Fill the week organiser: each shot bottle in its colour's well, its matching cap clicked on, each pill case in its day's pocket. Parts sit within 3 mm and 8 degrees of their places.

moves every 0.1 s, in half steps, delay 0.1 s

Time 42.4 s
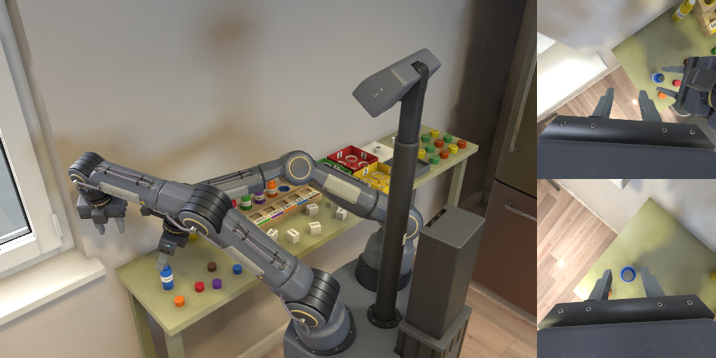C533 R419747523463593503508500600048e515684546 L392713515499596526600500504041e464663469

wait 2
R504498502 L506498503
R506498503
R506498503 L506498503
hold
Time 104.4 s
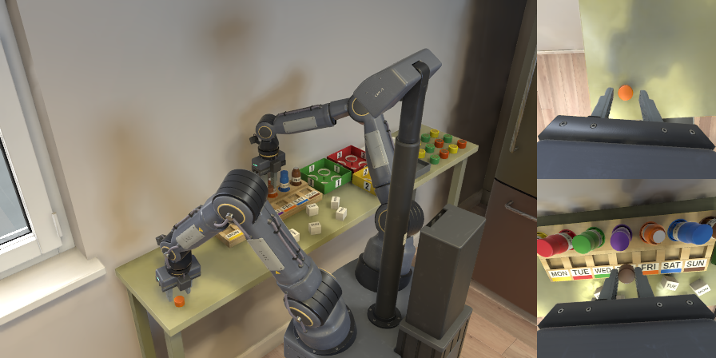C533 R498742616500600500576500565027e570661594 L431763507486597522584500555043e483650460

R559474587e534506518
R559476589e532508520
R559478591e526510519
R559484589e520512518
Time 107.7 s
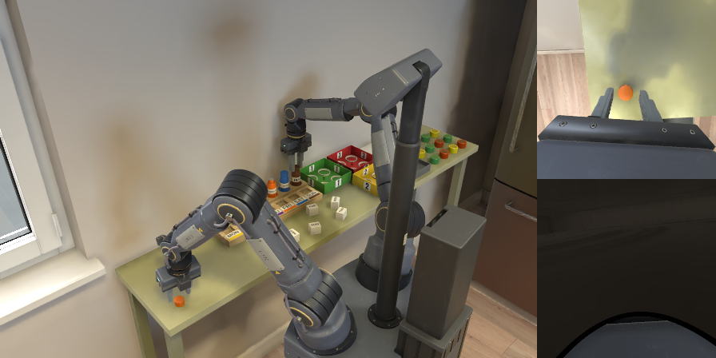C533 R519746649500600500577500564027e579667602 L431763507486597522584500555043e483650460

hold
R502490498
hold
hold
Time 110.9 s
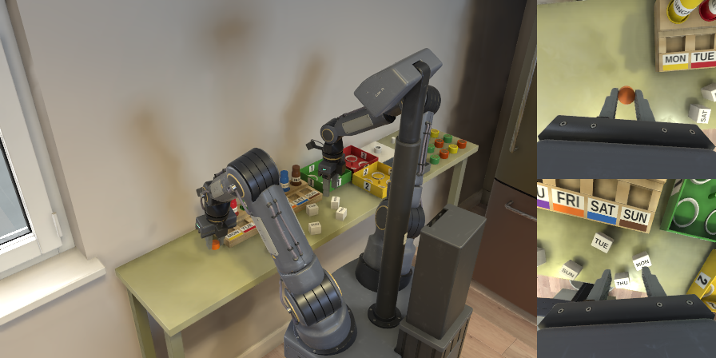C533 R549751614500600500553500585051e602649576 L454752551486597522586500551027e489648481

R534538461 L550476594500504498500
R518528480 L550476594502504498500
R505514492 L548478592502504500500
L550476592502504500500
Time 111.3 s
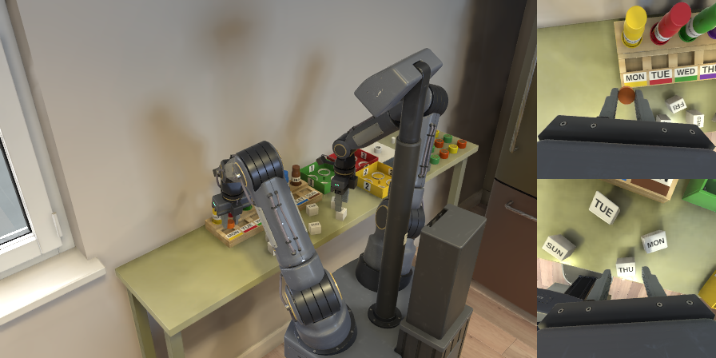C533 R556759606499600500547500588051e604648572 L465747571488597522588500548027e492650493

L552476594500504500500
L552476594500504500500
R500498498500498500500 L548476592
L550474594502504500500
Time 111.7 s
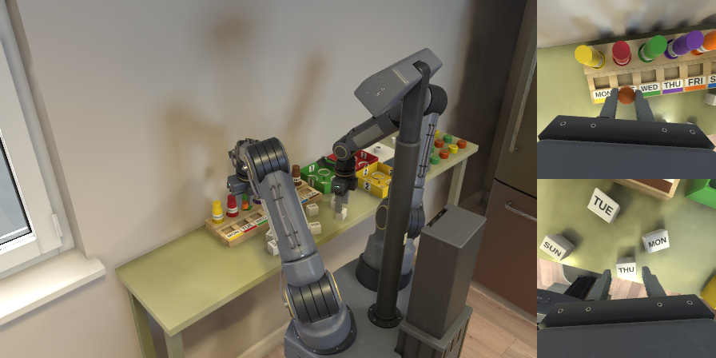C533 R557760606500600500547500588051e604648573 L475743590488597522589500546027e496655506

L550476592502504500500
L551478590502504500500
L550482592502504500500
L550488592
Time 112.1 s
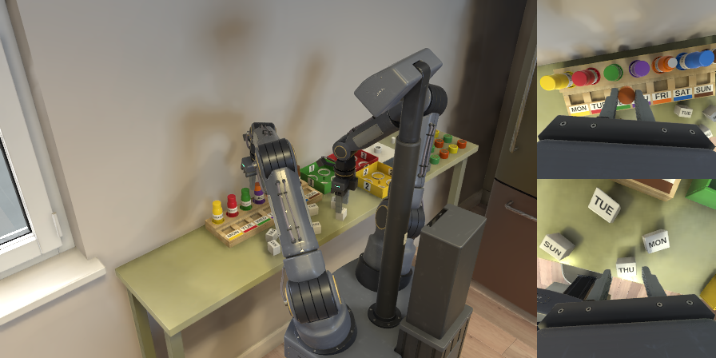C533 R557760606500600500547500588051e604648573 L487737612489597523590500543027e503666524

L545500585502502500500
L538514575
L523522545
L512524521
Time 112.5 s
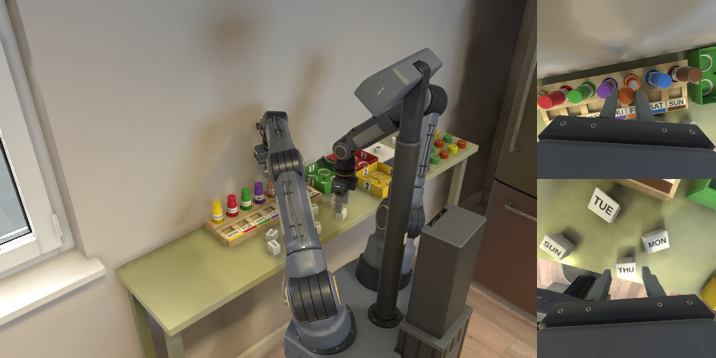C533 R557760606500600500547500588051e604648573 L495738628489597523591500542027e508679536

L502512504
hold
hold
hold
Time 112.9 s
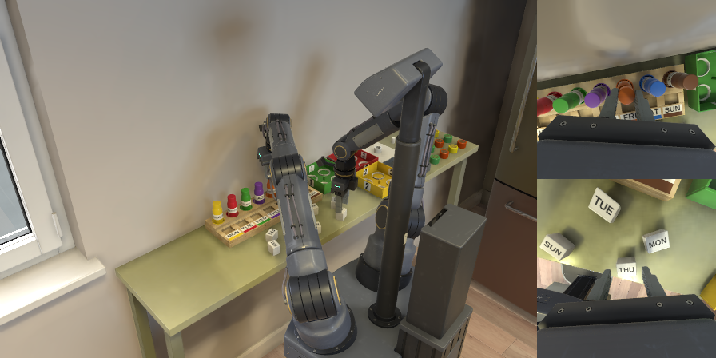C533 R557760606500600500547500588051e604648573 L497742631489597524591500542027e509683538

hold
hold
L499498494
hold
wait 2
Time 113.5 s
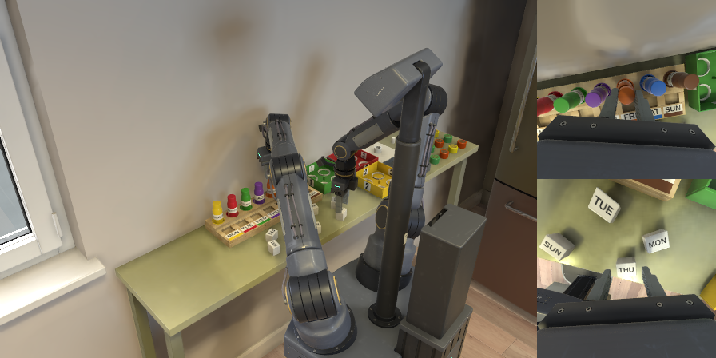C533 R557760606500600500547500588051e604648573 L496742630489597524591500542027e509682538

L498506496
L498512496
L498518498
L500518498
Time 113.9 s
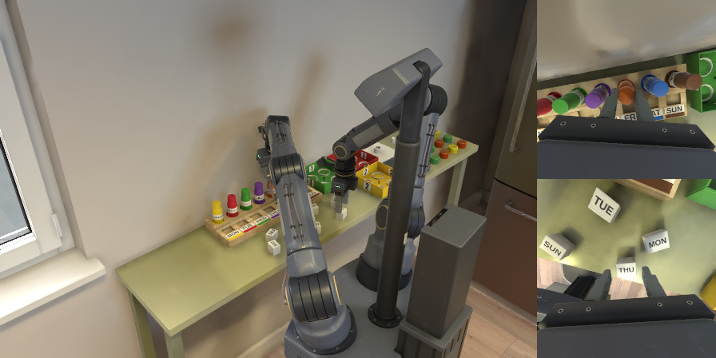C533 R557760606500600500547500588051e604648573 L496744630489597524591500542027e509683538

L498522498
L498524498
L498526498
L498532500
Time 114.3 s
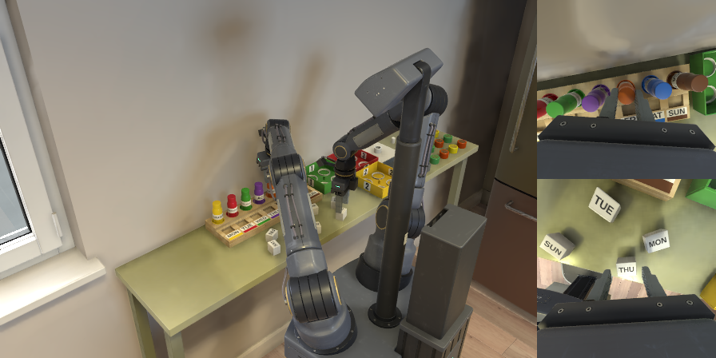C533 R557760606500600500547500588051e604648573 L496746630489596524591500542027e508683538

L498534500
L498532498
L498518496
L500504496
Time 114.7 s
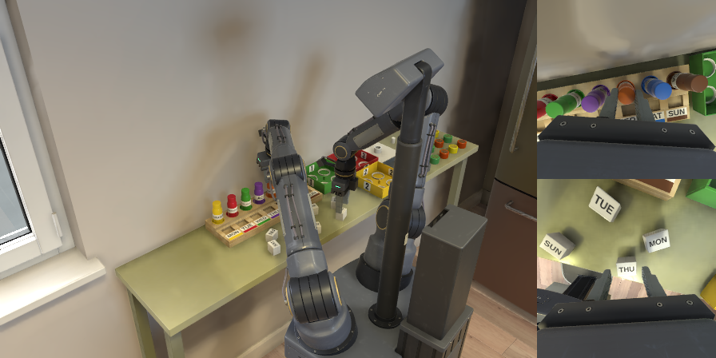C533 R557760606500600500547500588051e604648573 L496746630489596525591499542027e508683538

L500494496
L501488494
L501486494
hold
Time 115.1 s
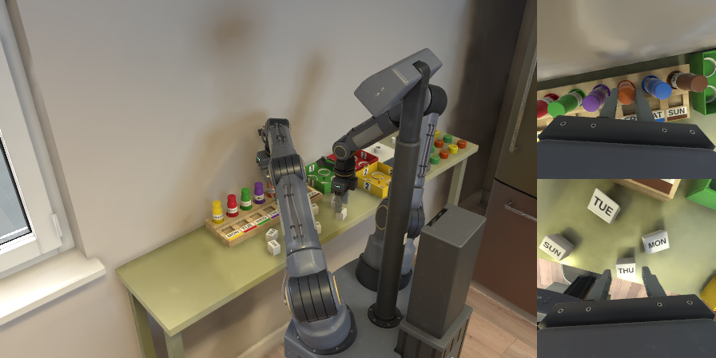C533 R557760606500600500547500588051e604648573 L496745630489597524591500542027e508683538

hold
hold
R500510498 L500502498
R500522498500502500500 L500506498
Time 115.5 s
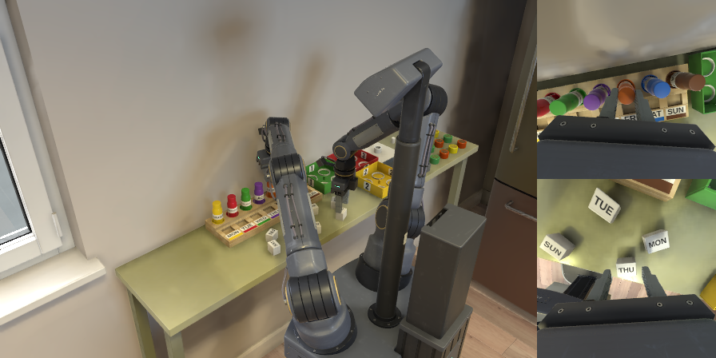C533 R557760606500600500547500588051e604648573 L496745630489597524591500542027e509683538

R500530498 L500506498
R500528498500500500480 L498504496500500500510
R500520498
R500512498502500500500e500508516 L500498496
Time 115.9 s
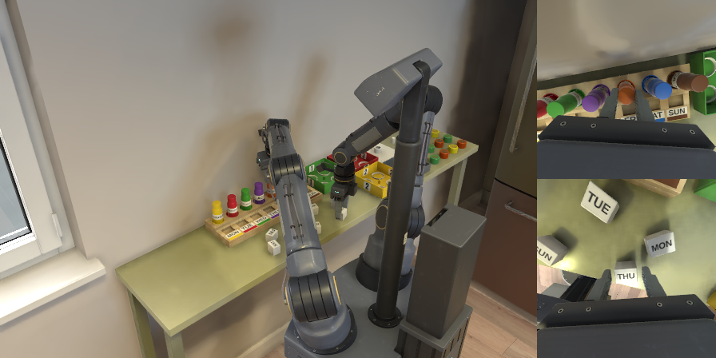C533 R557766606500600500547501588051e602650578 L496746630489597524591500542035e508683538

hold
hold
hold
L500482496
R500496496 L498460496
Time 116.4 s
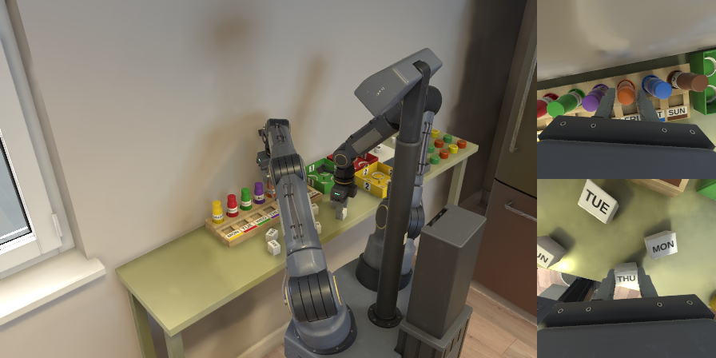C533 R557767606500600500547500588034e603651579 L496746630489597523591500542037e508683538

R500486496 L496430485500496500500
R496470498 L487416468500486500500
R478452500500504500500 L472428439500464500500
R454442501500508500500 L458456409500444500500
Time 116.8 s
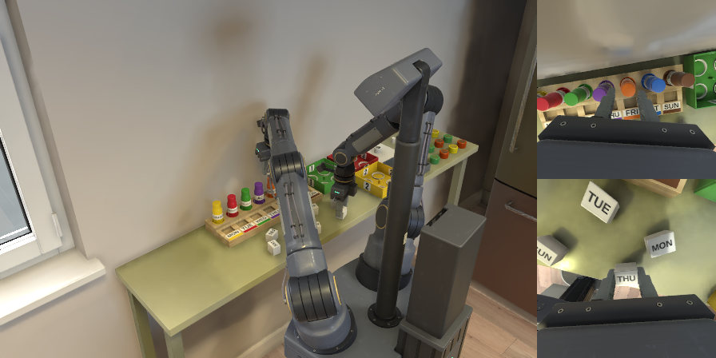C533 R556764606500600500547500588034e603650577 L495734628488597523589500546037e509679536

R425454502500512498500 L451480394500430500500
R401470505500518500500 L450490390500422500500
R391486506500520500500 L451496392498422500500
R387492506500522500500 L452498390498422500500
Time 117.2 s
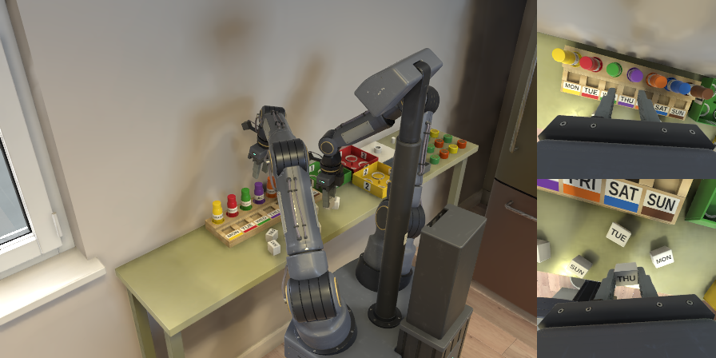C533 R543755607500600500555500584034e600650580 L486728608479597516559500581037e509663522

R389496504500522500500 L454496390500424500500
R389496504502522502500 L454496390500424500500
R387496504502522502500 L454496388500420500500
R389498504502520502500 L456498391498420500500
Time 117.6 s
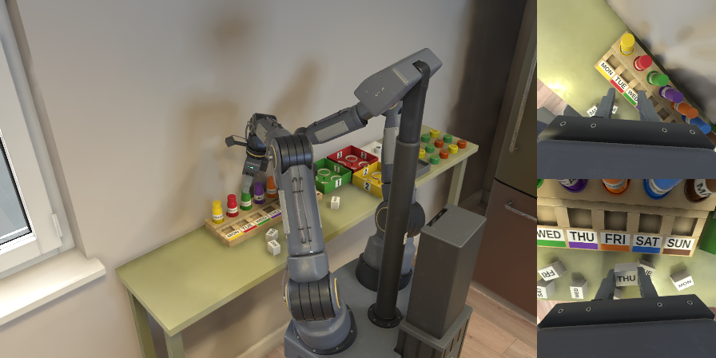C533 R516754609500600500569500573034e580658592 L474728583474597501501500600037e511652508

R399506505500518500500 L456498391498422500500
R409512504500514500500e425542524 L456500391498424500500
R441518502 L461506399500440500500
R470520499502502502500 L467514414500458502500
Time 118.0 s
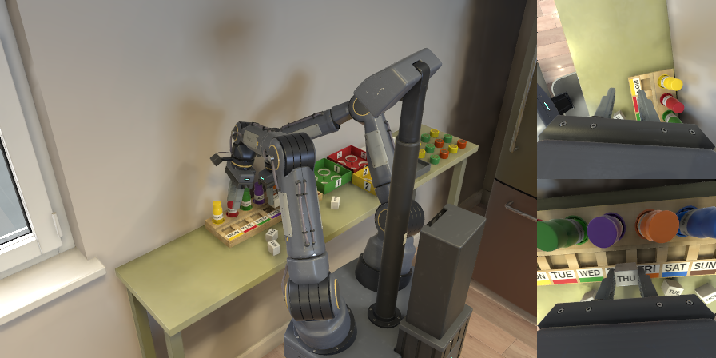C533 R498756610501600500576500565034e567664596 L466728564477597488454500589037e510649502

R492512499 L478520441500478502500
R498504500 L488522466
hold
L498504496498500500500
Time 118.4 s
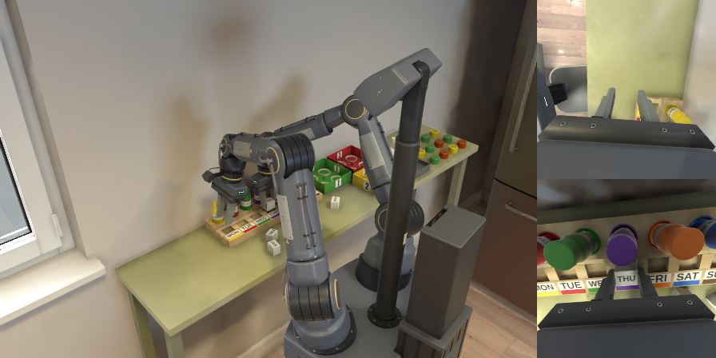C533 R494758610500600500577500564034e564667597 L461732551480597484437500578037e509647497

hold
hold
L502498498
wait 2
L502500498
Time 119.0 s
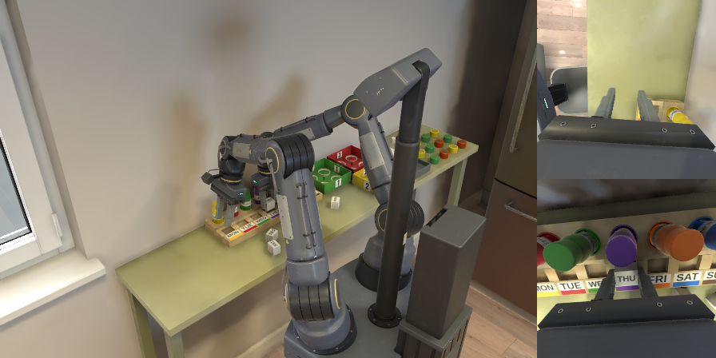C533 R494758610500600500577500564034e564667597 L461733551480596483437500578037e509647497

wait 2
L502498498
hold
R502502498
R502508496
R502514496
R502516498
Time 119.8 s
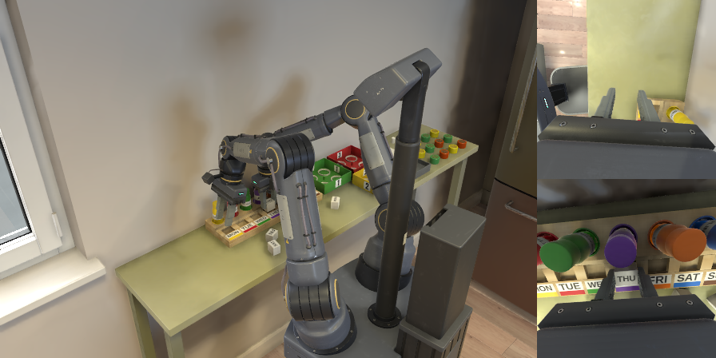C533 R494760610500600500577500564034e564667598 L461732551480596483437500578037e509647497

R502516498
R500512498
R500506498500500500510
R500500498500500500509
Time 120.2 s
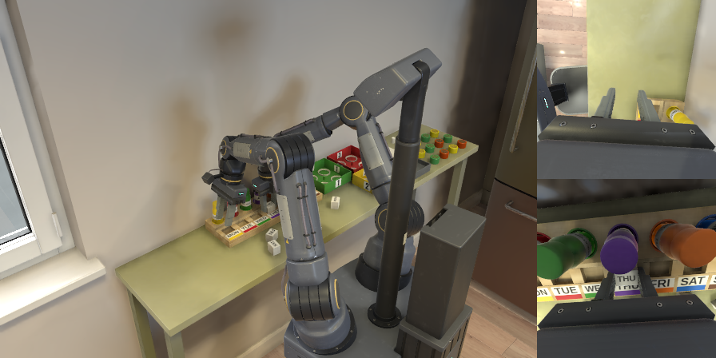C533 R494763610500600500577500564034e563668598 L461732551480596483437500578037e509647497

hold
hold
hold
hold
hold
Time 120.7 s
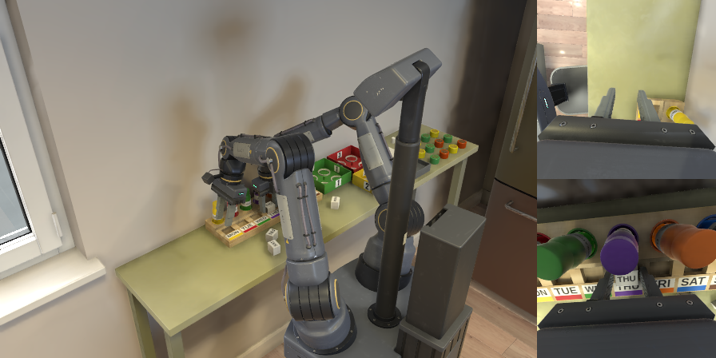C533 R494763610500600500577500564043e563668598 L461732551480596483437500578037e509647497

hold
R502482498
R504464496
R515444488500506500500
R533440475500512500507
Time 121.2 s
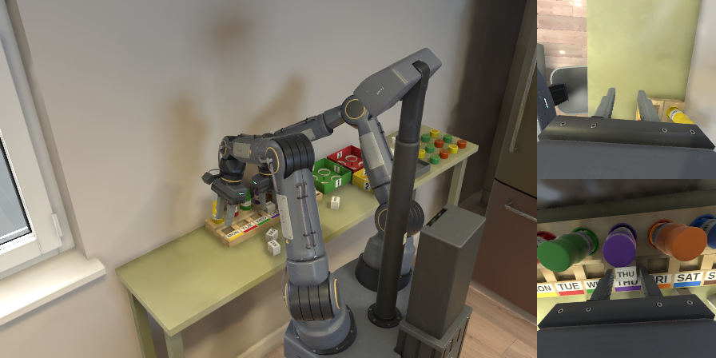C533 R495758610500600500577500564043e564667597 L461732551480596483437500578037e509647497

R558458462500520500500
R576484452500526500500
R586502447500530500500
R584508445500532500500
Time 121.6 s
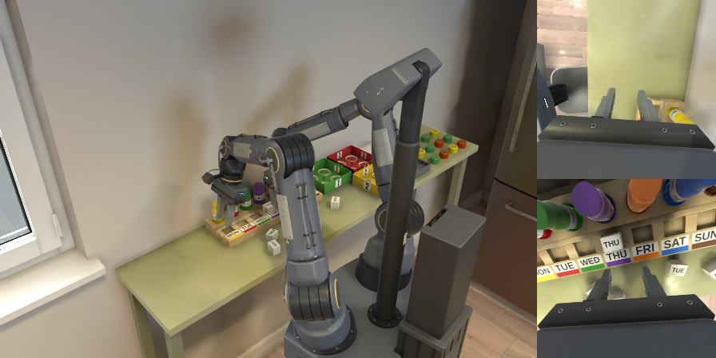C533 R509752601500600500587500549050e577656589 L461732551480596483437500578037e509647497

R587510443500532500500
R584512445498532500500
R580518448498528500500
R567526457500522498500
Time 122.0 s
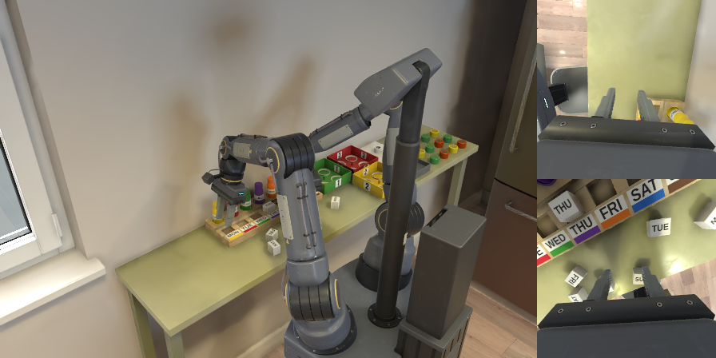C533 R526755590499600500596501529050e589650580 L461732551480596483437500578037e509647497

R545528471500512498500
R522524484
R507514495
hold
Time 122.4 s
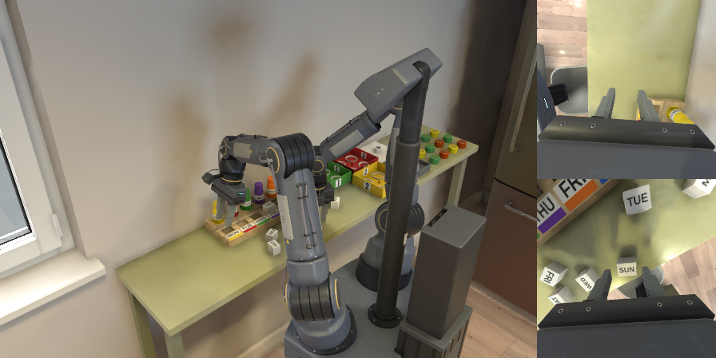C533 R532760586500600500597500523050e591649579 L461732551480596483437500578037e509647497

R500498498500500500500
hold
R500500498
R500510498
R502520498e490510517
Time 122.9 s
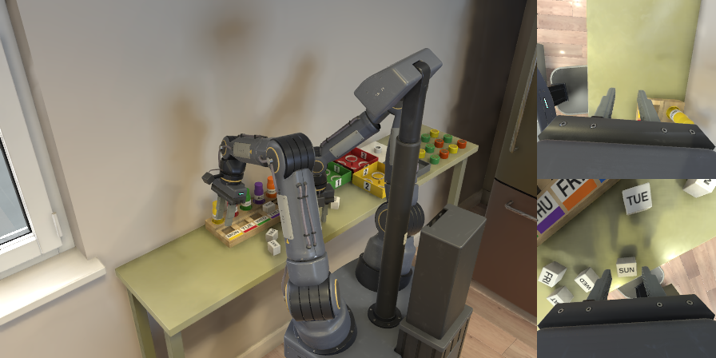C533 R532761586500600500597500523050e590649579 L461732551480596483437500578037e509647497

R502528498
R500528498500500500481
R500522498
R500512498
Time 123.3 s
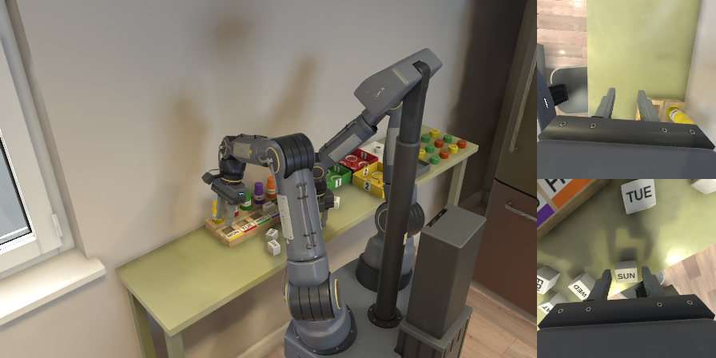C533 R532766586500600500597500523050e587651582 L461732551480596483437500578037e509647497

hold
hold
hold
R500486498 L515500506
R500470502 L535502514502500498514
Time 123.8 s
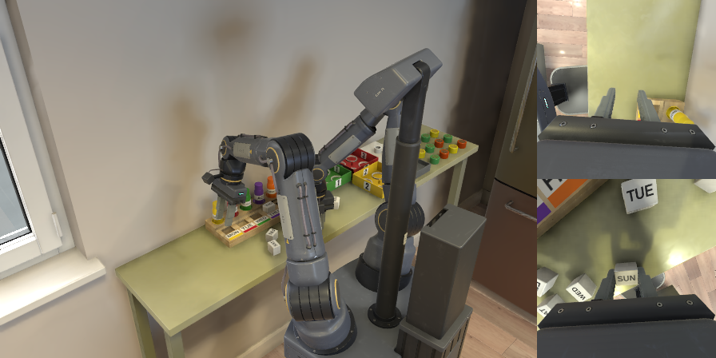C533 R532767586500600500597500523035e586652583 L461732551480596483437500578037e509647497

R500450520500496500500 L563516527505500494500
R497440544500490500500 L585532535509500491500
R494450578500480500500 L598542545509500489500
R493472600500472500500 L598542545509500487500
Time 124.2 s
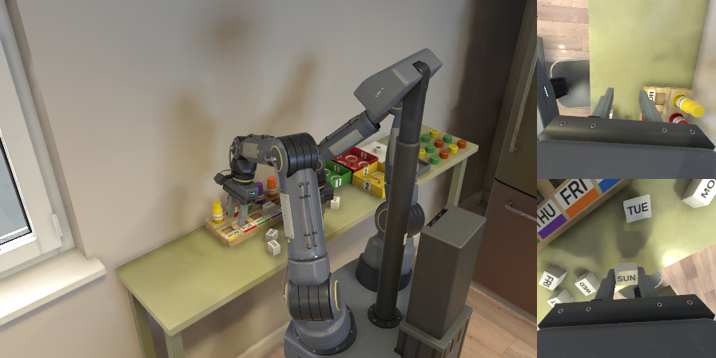C533 R532757592500600500596500528035e592650580 L475737557484598487437500578051e514648500

R492488612500470500500 L598544545509500487500
R491492616502468500500 L602546545511500487500
R492494612502468500500 L598544543511500487500
R492496610502468500500 L596546541511500487500
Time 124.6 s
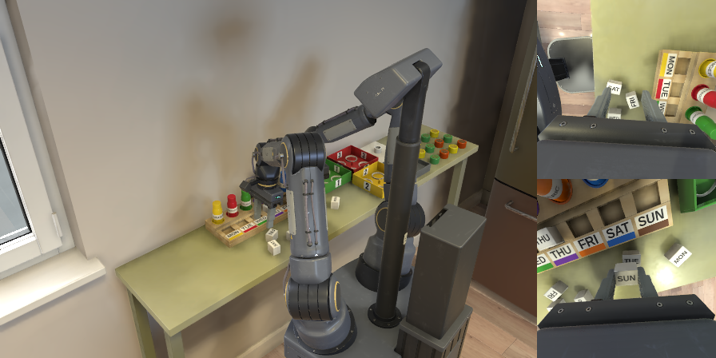C533 R530754616500600499587500548035e590655588 L495746567493600494437500578051e518650505

R491504602502474500500 L586548538509500489500
R492512590502478500500 L573550532507500493500
R494518560502486500500 L548542521
R497520530 L525532509502500498500
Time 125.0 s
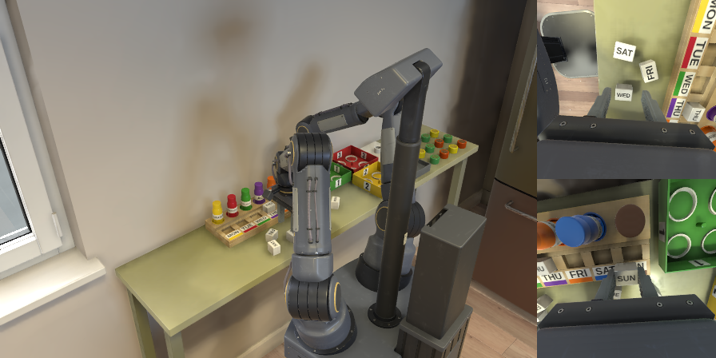C533 R528755634500600500578500562035e586660596 L511755574499600499437500578051e522653510

R499512508 L508514499
L500504496
L500498498
hold
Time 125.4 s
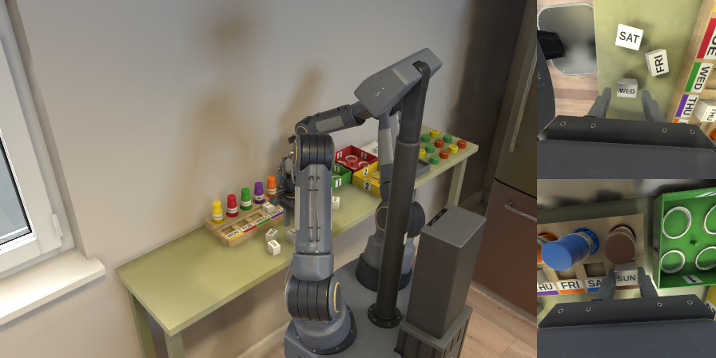C533 R528758639500600500577500564035e585663598 L514760576500600500437500578051e523655513

hold
hold
L498498496
hold
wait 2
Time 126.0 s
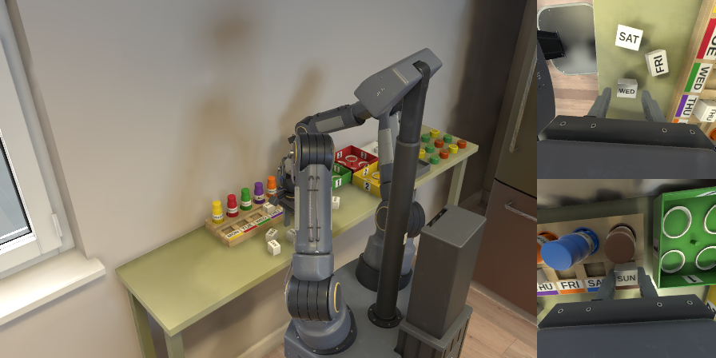C533 R528758638500600500577500564035e585663598 L514760576500600500437500578051e523655513

R498504496 L498510498
R498510496 L498522500
R500516498 L498530500500500498500
R500518498 L500528498500500498480
R500514496 L500520496
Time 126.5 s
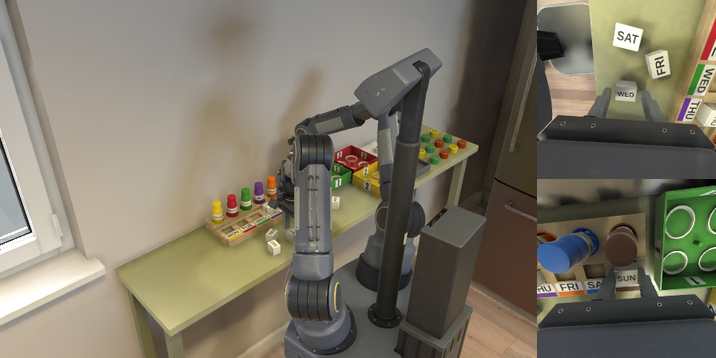C533 R528760638500600500577500564035e584664599 L513764576500600500437500578051e523656515

R500506496500500500510 L500512498
R500502498500500500509
hold
hold
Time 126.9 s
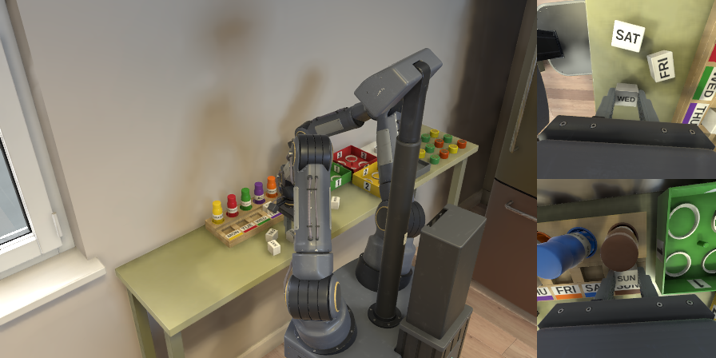C533 R528763638500600500577500564042e584664600 L513766576500600500437501578035e523657517

L500502496
hold
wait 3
R500482498e508500501 L500490496
R500466496 L498476498502504500500
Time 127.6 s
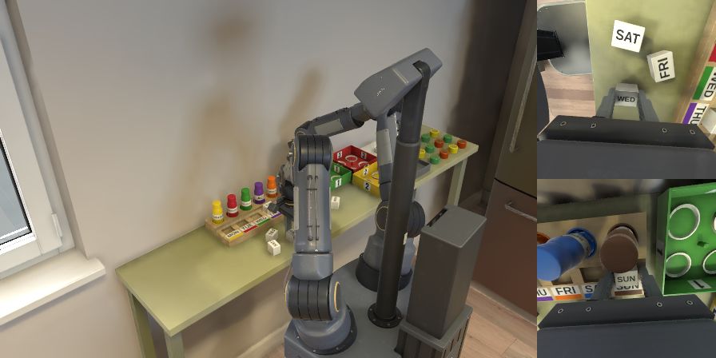C533 R528763638500600500577500564044e584664600 L513766576500600499437501578035e523657517

R503444486500504500500 L489452505502516500500
R503432472500508500507 L478440514500534500500
R508450447500516500500 L465450526500554500500
R512478423500524500500 L454470535500570500500
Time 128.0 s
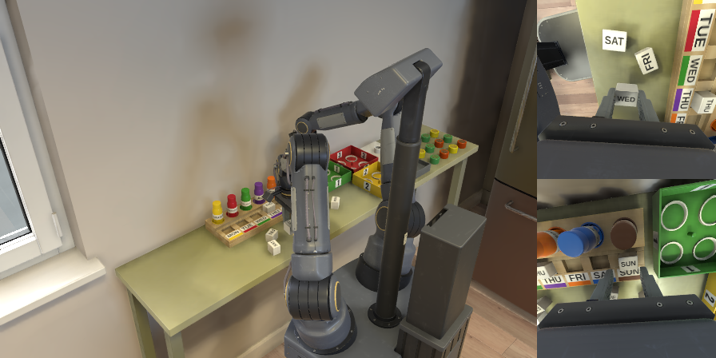C533 R528751635500600500579500561044e587661596 L511757578500600500451500587035e520655513

R514498409500526500500 L448486539500580500500
R514508411500526500500 L446492538500582500500
R512528425500524500500 L445494540502582500500
R510542447500520500500 L447494543502582500500
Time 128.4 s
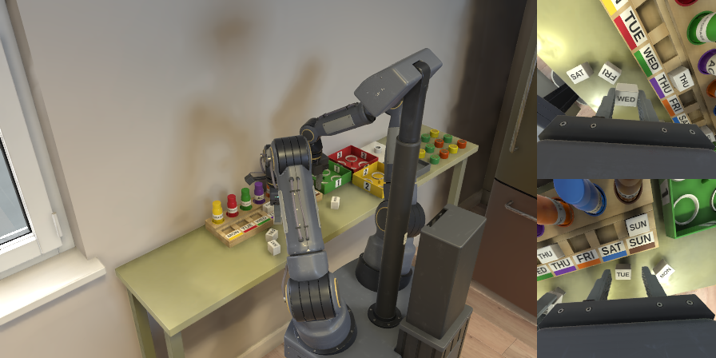C533 R531753616500600501590500544051e591653586 L499754588500600500511500599035e507660518

R505542468498512500500 L445496542502582500500
R501528488 L447498541500580500500
R500516496500502500500 L448504539500574500500
R500504498 L452512535500564500500
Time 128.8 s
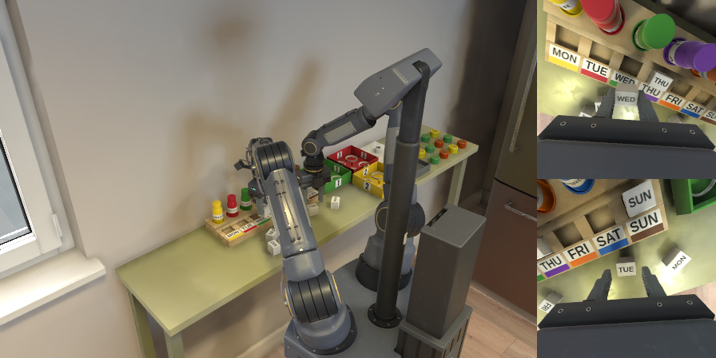C533 R532760613500600500592500538051e590654587 L487754597500600499563500578035e498668524

L467518523502540500500
L483520510502518500500
L494512501
hold
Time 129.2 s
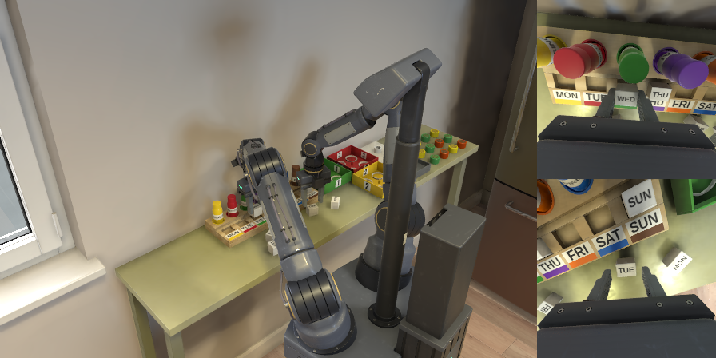C533 R532760613500600500592500538051e590654587 L483758600500600500576500564035e494673527

hold
hold
R500510496 L500504498
R500522496 L500510500
R500530498 L500518498
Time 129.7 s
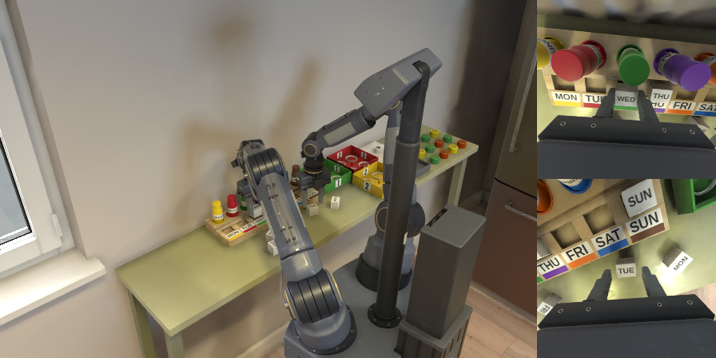C533 R532761612500600500592500538051e589654587 L483759600500600500576500565035e494673527

R500528498500498500480 L500518498
R500520498 L500514496
R500512496 L500506498500502500510
L500502498500502500509
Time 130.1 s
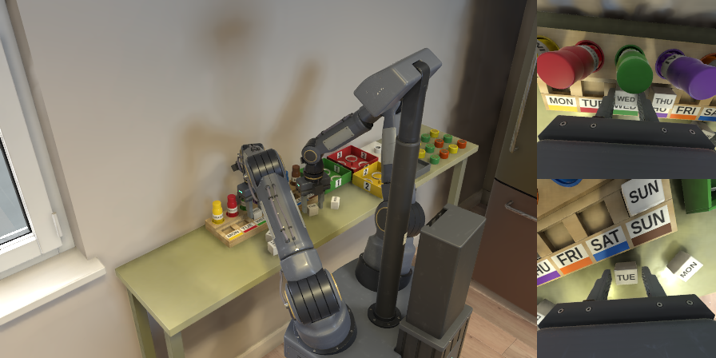C533 R532767612500600500592500539051e587656590 L483762600500600500576500564035e494675528

hold
hold
hold
hold
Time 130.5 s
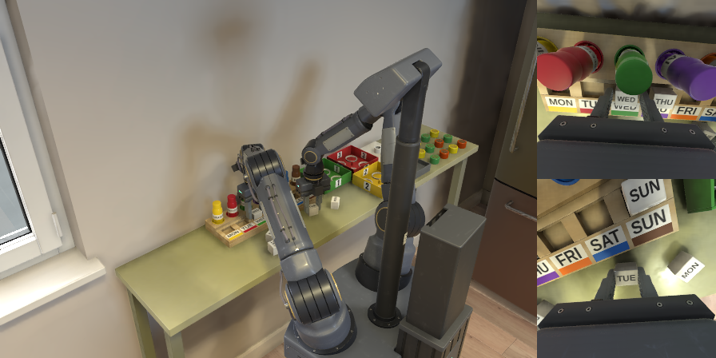C533 R532767612500600500592500539034e587656591 L483762601500600500577500564044e494675528

R500498498
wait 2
L500482496
L500460496
L497430492502506500500
R500496498 L492414483500518500500
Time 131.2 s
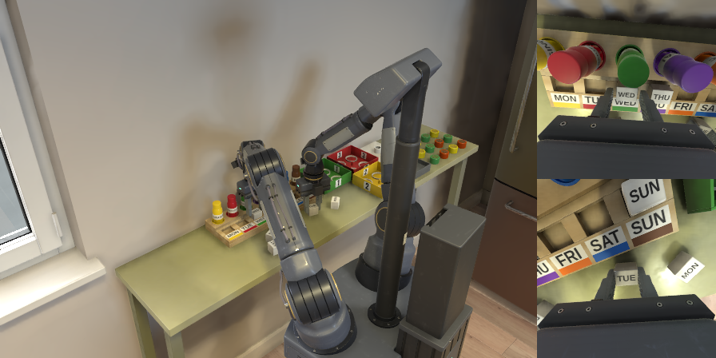C533 R532767612500600500592500539034e587656591 L482757600500600500577500564044e494674527

R498486496 L482422466500544500500
R493472491 L473442449500570500500
R473460475500498500500 L468460438500584500500
R452454457500494500500 L466468438500586500500
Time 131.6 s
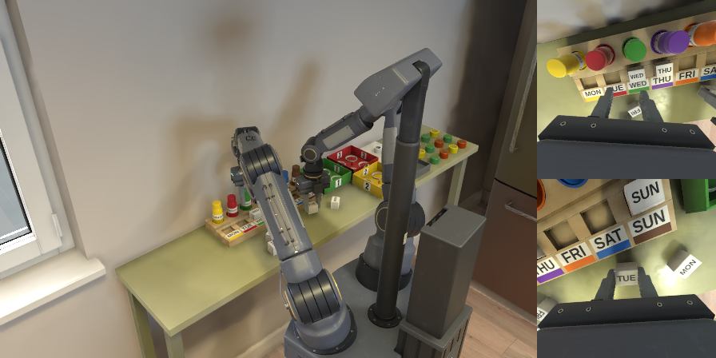C533 R530762611500600500592500539034e587655588 L477742591500600500597500524044e490664516

R436458443500490500500 L466476440500586500500
R425464434500486500500e466502500 L464478438500588500500
R417470433500486500500e455508507 L465480436500588500500
R414472438500486500500 L467480436500586500500
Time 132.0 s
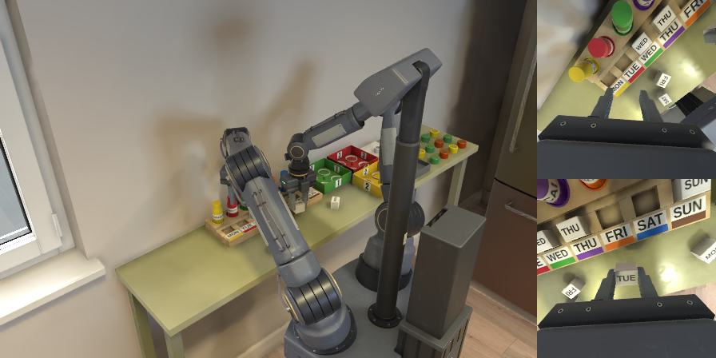C533 R515755598500600500588500547034e581655588 L470738579500600500593500464044e483660504

R409472450500486500500 L466480438500586502500
R404472461500484500500 L466480438500586502500
R402474477500486502500 L466482440500586500500
R399476489500486502500 L466480438498588500500
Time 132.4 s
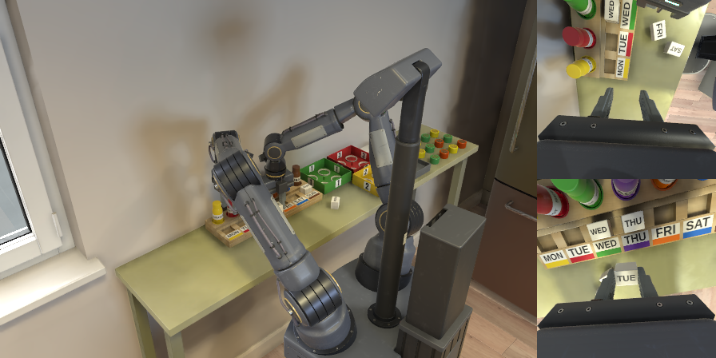C533 R498750591501600500583499555034e570657588 L464734568500600500562500421044e479658495

R396486499500486502500 L466482438498586500500
R399502501500486500500 L466482438500584500500
R417530501502490500500 L465488434500578500500
R446552500502494502500 L467494436500564500500
